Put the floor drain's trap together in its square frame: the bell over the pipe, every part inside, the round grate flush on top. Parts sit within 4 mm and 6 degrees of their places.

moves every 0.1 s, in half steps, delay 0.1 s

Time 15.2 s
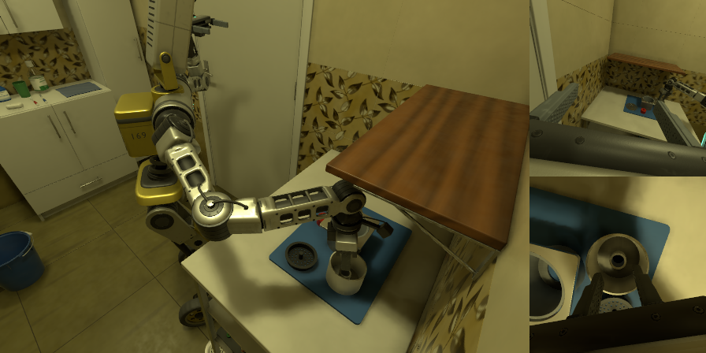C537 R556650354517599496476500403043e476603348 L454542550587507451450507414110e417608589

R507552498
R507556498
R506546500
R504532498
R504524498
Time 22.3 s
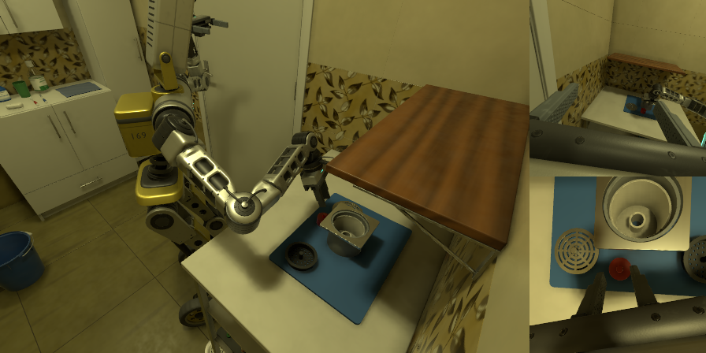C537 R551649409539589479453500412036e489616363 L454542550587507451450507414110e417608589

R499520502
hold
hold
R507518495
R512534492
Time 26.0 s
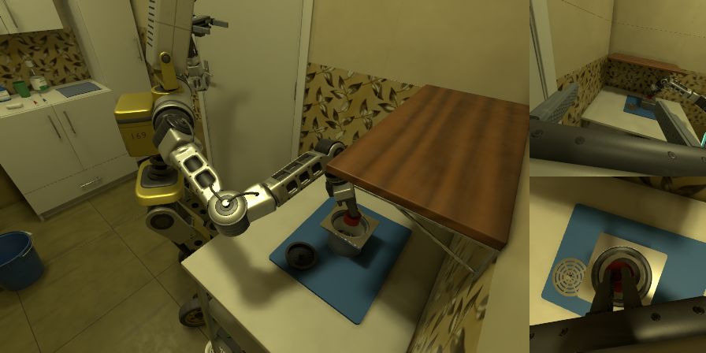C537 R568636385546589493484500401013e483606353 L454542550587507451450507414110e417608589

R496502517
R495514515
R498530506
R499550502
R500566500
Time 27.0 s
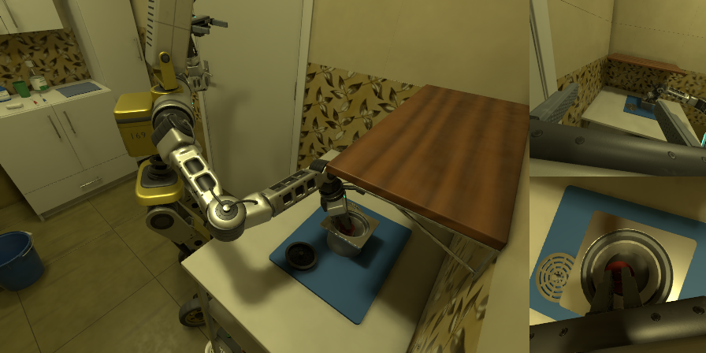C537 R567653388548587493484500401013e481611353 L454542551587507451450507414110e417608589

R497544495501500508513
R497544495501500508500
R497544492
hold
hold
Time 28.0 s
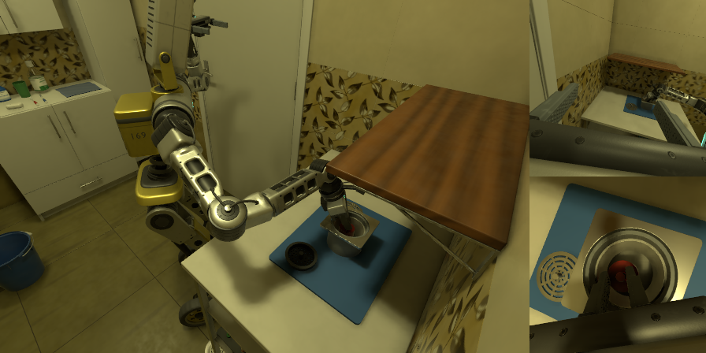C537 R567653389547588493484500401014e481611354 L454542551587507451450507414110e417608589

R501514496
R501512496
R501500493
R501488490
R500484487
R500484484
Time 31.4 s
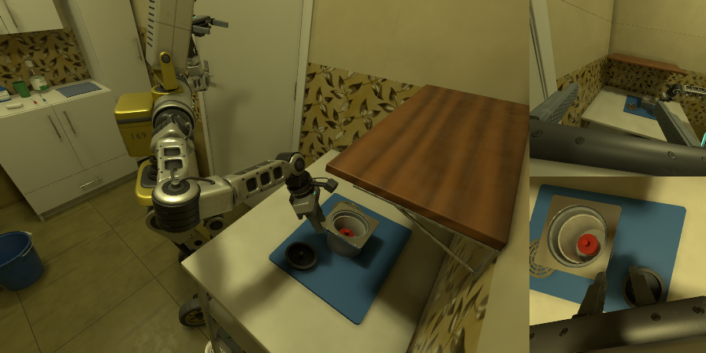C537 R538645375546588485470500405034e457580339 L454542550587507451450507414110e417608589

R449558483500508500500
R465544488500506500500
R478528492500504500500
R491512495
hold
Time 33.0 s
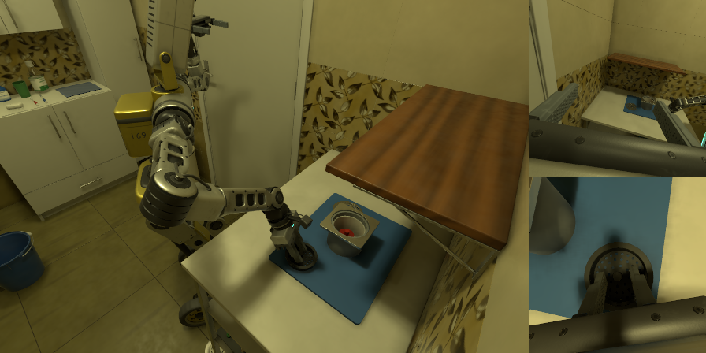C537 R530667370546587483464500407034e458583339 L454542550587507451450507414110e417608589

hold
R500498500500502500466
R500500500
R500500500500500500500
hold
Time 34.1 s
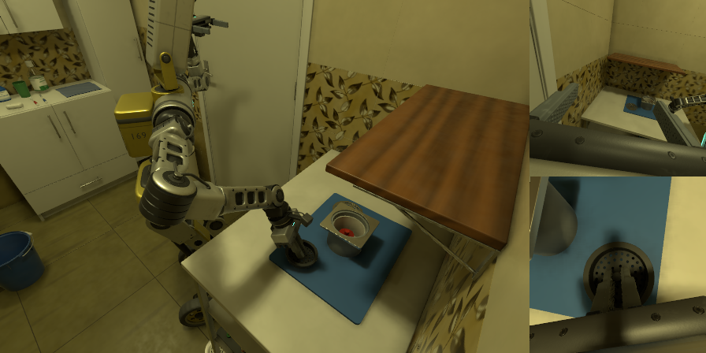C537 R531661370546587483464500407012e456578339 L454542550587507451450507414110e417608589

R515400507500494500500
R529404515500494500500
R553430522500494500500
R573460528500494500500
R588488536500494500500
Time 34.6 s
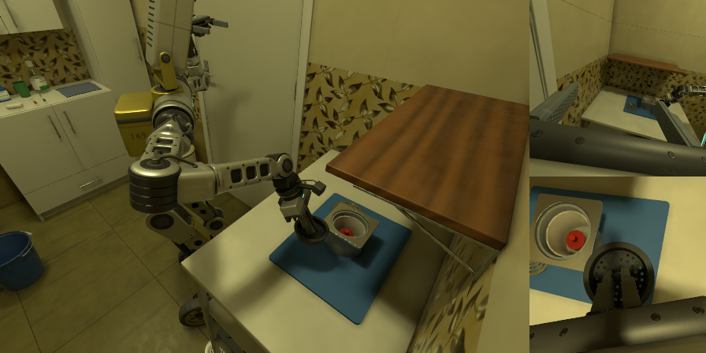C537 R539638374547587485470500405012e459582339 L454542551587507451450507414110e417608589

R595506540500494500500e591638538
R595516540498494499500e589612556
R587518537498494499500e577574558
R565516529498496499500
R543512518
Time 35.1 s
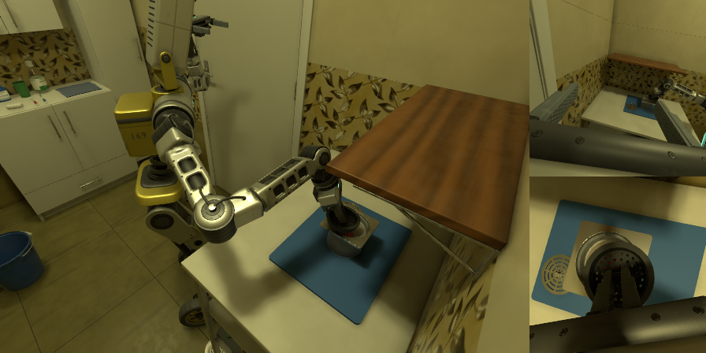C537 R563640384546588489476500403012e480608352 L455542550587507451450507414110e417608589

R520508507500498497500
hold
hold
R500500500
hold
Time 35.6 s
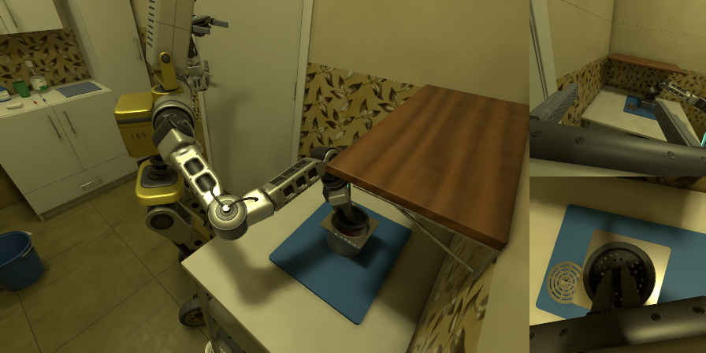C537 R567642386548587489477500403012e482610354 L454542550587507451450507414110e417608590

R500508500
R498516499
R498528499
R500536500
R500538500
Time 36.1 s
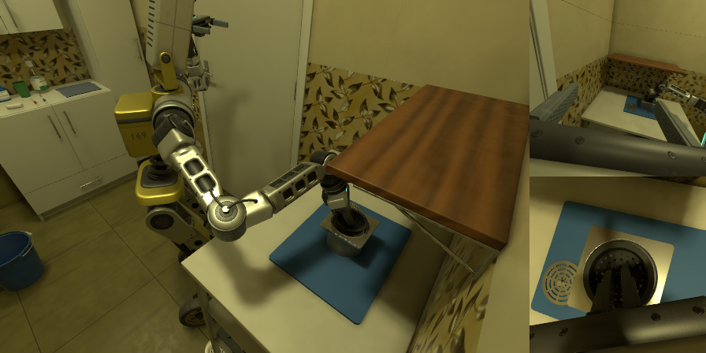C537 R567647385547587489477500403012e481611353 L454542550587507451450507414110e417608589

R500534500
R500524500
R500514500500500500517
hold
hold
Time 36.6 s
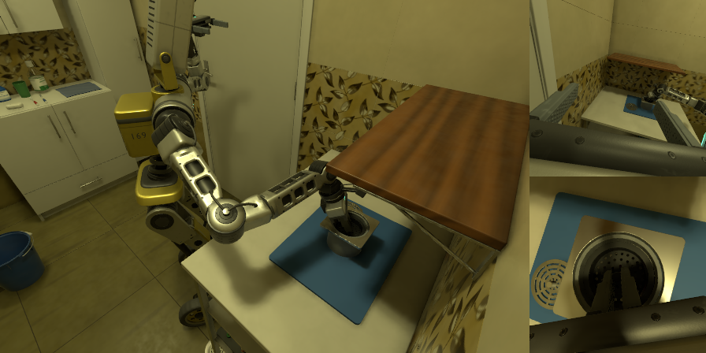C537 R567653385547587489477500403029e480613353 L454542550587507451450507414110e417608589

hold
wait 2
R502480501
R500460506
R504442520500502500500
R510436538500504500500
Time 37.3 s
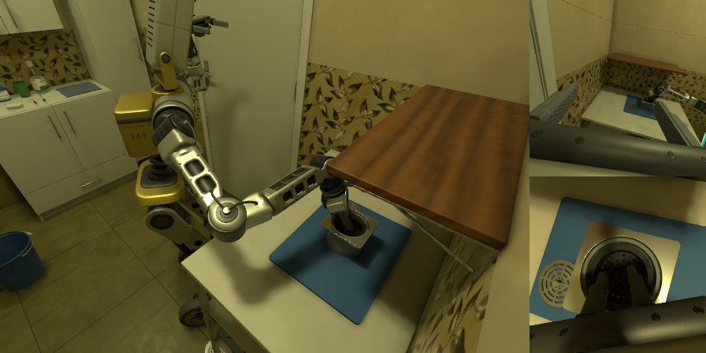C537 R567645387548587488476500403029e482611355 L454542550587507451450507414110e417608589

R515448563498508499500
R519468582498510499503
R524492592500512497500
R524514592500512497500
R519542582498512499500
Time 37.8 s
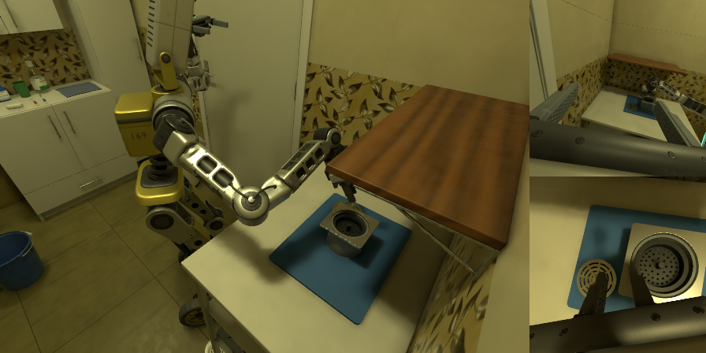C537 R573639409548586484467500406032e496615372 L454542550587507451450507414110e417608590

R517562570500510497500
R511572552500510497500
R507570535500508497503
R506552521500506497500e503508515
R504532511e503498505
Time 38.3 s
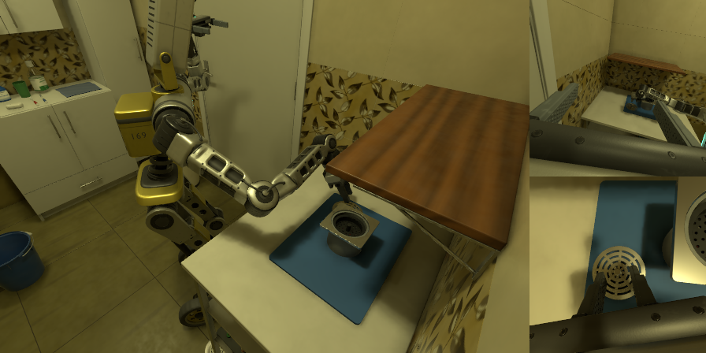C537 R576656422548585479459500409035e500621383 L454542550587507451450507414110e417608589

R502514504500502500500e502498501
R499506502
hold
hold
R505516497
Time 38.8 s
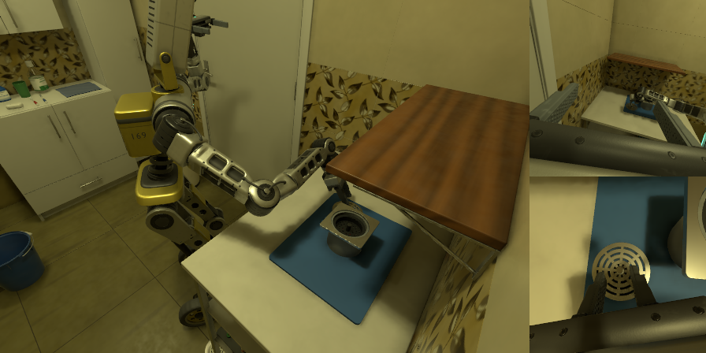C537 R576658422547585478458500409035e500621383 L454542550587507451450507414110e417608589

R510532495
R510536495
R508530497
R507526498
R505522497
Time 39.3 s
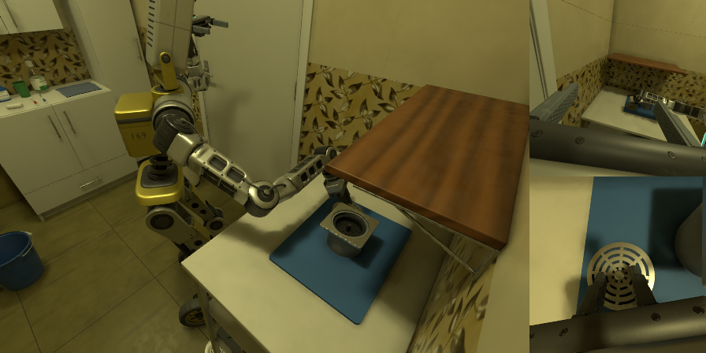C537 R578666421547585478458500409035e499623385 L454542550587507451450507414110e417608589

R503512497
hold
R500500500
R500500500500500500465
hold
hold
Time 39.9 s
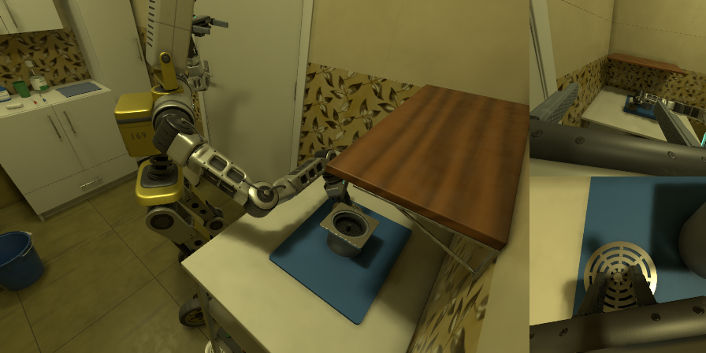C537 R579668421547585478458500409014e499624385 L454542550587507451450507414110e417608589

hold
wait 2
R502480501500498500500
R502456501500496500500
R502430501500494500500
R500414500500490500500
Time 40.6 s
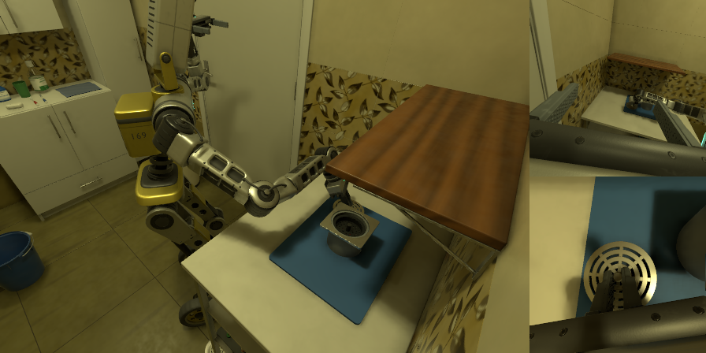C537 R579662421548585479460500408013e500621384 L454542550587507451450507414110e417608589

R500410500500488500500
R498418496500488500500
R493438478500490500500
R487458454500490500500
R479480429500488500500
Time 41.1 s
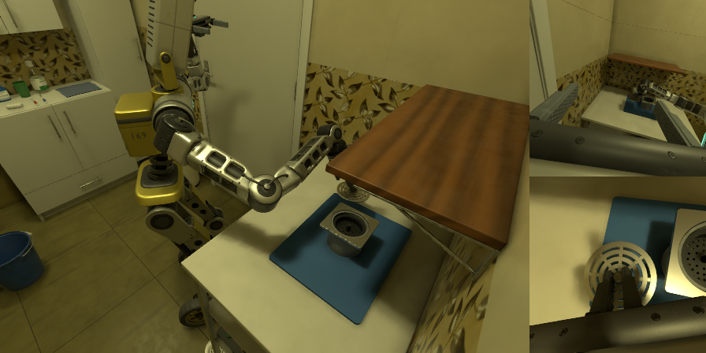C537 R578641418550585484470500405013e500613376 L454542551587507451450507414110e417608590

R472496413500488500500
R470504406500488500500
R469508407500486500500
R473510418500488500500
R479508435500490500500
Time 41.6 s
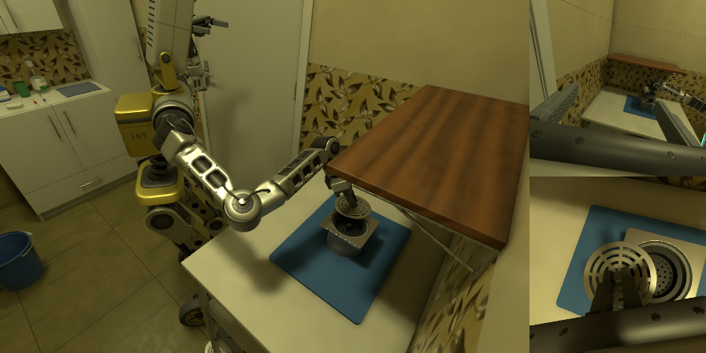C537 R570641394551585491482500402013e484609355 L454542550587507451450507414110e417608589

R487506457
R492504475500498500500
R496500489
hold
hold
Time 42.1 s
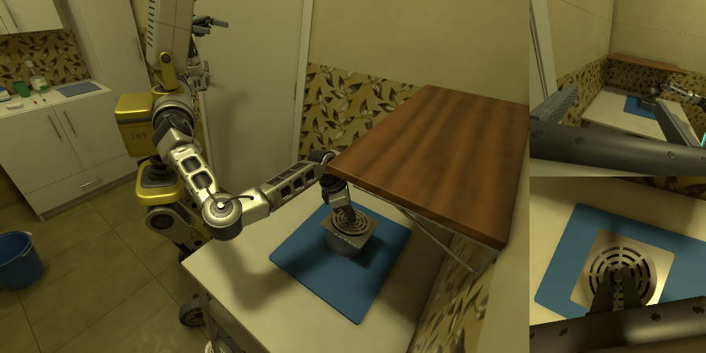C537 R567642385552585493486500401013e479606350 L454542550587507451450507414110e417608589

hold
R499502502
R497504500
R498510499
R498514499
R500514500
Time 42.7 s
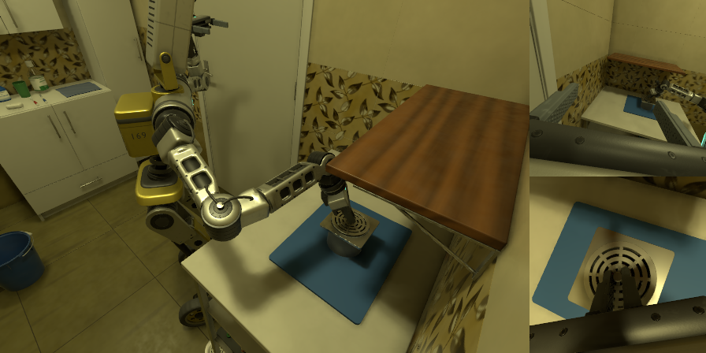C537 R567644385552585493486500401013e479606350 L454542550587507451450507414110e417608589

R500510500500498500517
hold
hold
hold
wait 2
R490484502
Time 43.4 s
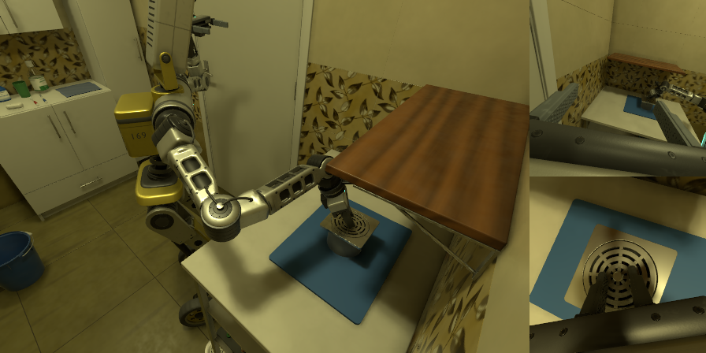C537 R567645385552585493486500401030e478606350 L454542550587507451450507414110e417608589

R480468504500500500511
R459458507
R440458512500500500514
R424464514
R418470516500500500511
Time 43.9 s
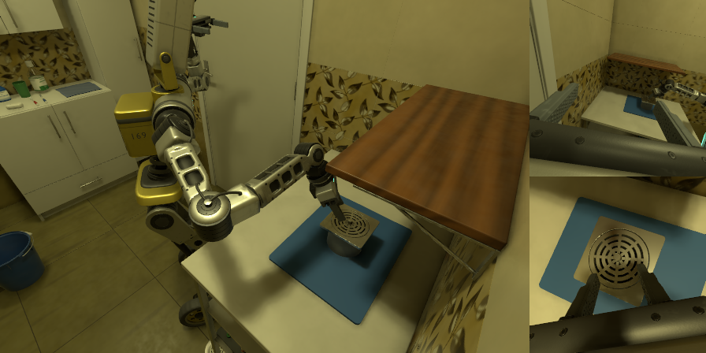C537 R554635388552585493486500401055e472599345 L454542550587507451450507414110e417608589

R422476514
R433482514500500503504
R451486511
R468492507
R485496503500500500500
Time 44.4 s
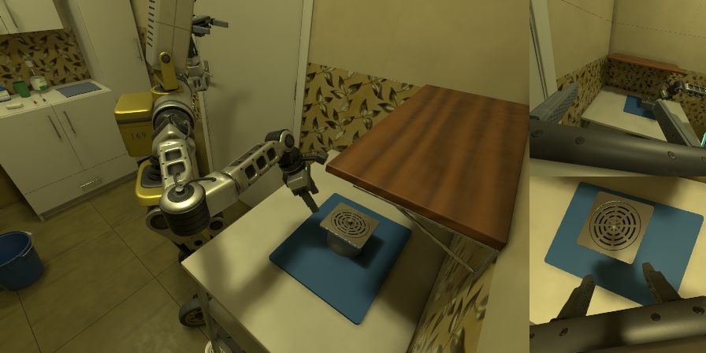C537 R538631391552585493486500401070e463589340 L454542550587507451450507414110e417608589

hold
hold
hold
hold
hold
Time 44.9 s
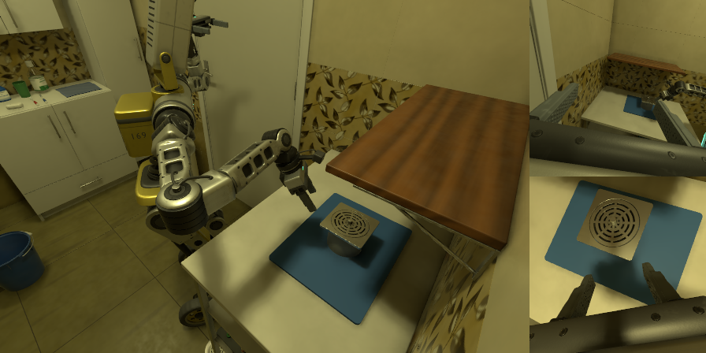C537 R538630391552585493486500401070e463589340 L454542550587507451450507414110e417608589

hold
hold
hold
hold
hold
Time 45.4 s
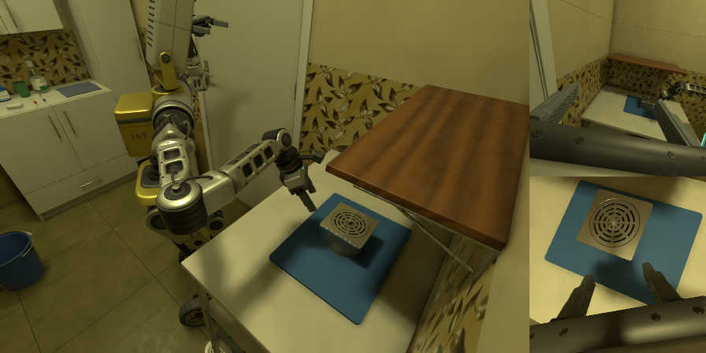C537 R538630391552585493486500401070e463589340 L454542550587507451450507414110e417608589

done
